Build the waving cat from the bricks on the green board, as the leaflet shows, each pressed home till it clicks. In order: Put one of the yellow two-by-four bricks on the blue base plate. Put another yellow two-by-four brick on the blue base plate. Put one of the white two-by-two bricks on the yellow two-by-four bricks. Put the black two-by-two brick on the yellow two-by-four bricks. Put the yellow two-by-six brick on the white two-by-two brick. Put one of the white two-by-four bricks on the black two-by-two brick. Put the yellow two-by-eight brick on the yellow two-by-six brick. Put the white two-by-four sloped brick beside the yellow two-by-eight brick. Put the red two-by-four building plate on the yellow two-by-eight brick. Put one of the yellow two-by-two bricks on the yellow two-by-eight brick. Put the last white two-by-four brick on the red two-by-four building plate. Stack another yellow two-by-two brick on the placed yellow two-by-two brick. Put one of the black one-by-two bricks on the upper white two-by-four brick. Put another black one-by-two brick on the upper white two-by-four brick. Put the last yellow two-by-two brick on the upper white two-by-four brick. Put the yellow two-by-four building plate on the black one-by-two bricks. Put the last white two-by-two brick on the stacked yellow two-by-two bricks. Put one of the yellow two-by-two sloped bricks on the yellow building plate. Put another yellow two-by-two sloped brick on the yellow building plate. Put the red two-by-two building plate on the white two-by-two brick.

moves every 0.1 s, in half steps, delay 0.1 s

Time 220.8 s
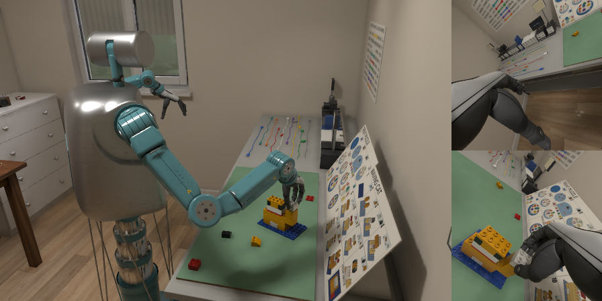C523 R554661513500600500568500573025t515526624i524566625m506566624e481632457 L430626674500600500410500457096t515512623i521394624m504394625e338594653

R498522499
hold
hold
R500510500
R500504500
hold
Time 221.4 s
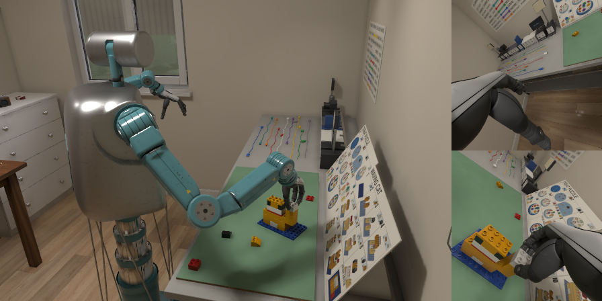C523 R554662513500600500568500573025t515525624i524566625m506566624e480633457 L430626674500600500410500457096t515512623i521394624m504394625e338594654

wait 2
R498502499t501514497i499494499m500494498
R498500499t500499500i500499500m500499500
Ri500501500m500501500
Rt500499500i500501500m500501500
Rt500499500i500502500m500502500
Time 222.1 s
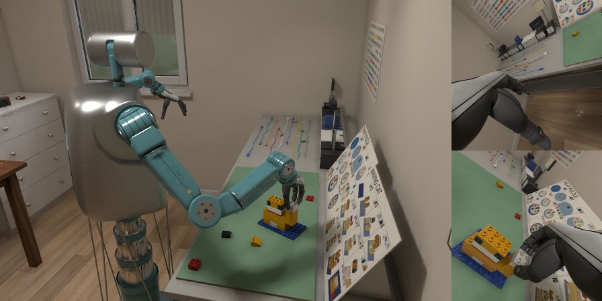C523 R553662513500600500568500573030t515523624i524568625m506568625e481633457 L430626674500600500410500457096t515512623i521394624m504394625e338594653

R500496500t500498500i500502500m500502500
R500480500t500495500i500506500m500506500
R500460500t500496500i500506500m500506500
R498442499i500504500m500504500
R495438497500498500500t500498500i500502500m500502500
